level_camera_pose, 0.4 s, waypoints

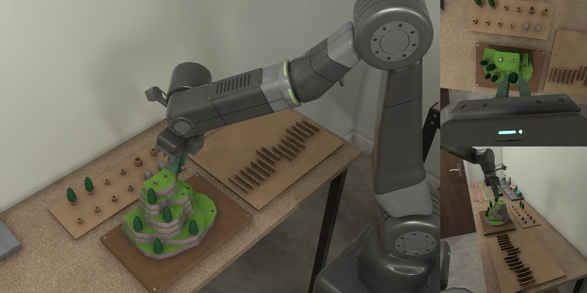R -97 778 779, -17 98 11, 57 0 82, 18. Base. Camera 972, 0 68 73, 100 1 0
R476695445483598511557500582018 B500500500

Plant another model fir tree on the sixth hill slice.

R478703443484598511557500582015
